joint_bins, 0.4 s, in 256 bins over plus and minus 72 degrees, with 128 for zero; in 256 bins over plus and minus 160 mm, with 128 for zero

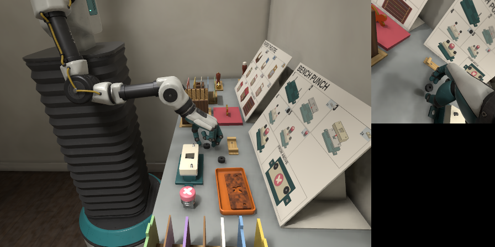R joints 6 14 88 10 -57 5, 482 -330 25, 0 0 -100, 100 -9 0, 34, tips 15 22 125, 24 72 125, 6 71 125, -10 40 66, -21 39 60. Torso joints 451. Base. Camera 439 -999 460, -3 88 -47, 100 0 -7

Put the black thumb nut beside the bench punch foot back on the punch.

128 128 126 128 130 128 92 128 128 128 128 128 128 128 128 128 128 128 128 128 128 128 128 128 128 128
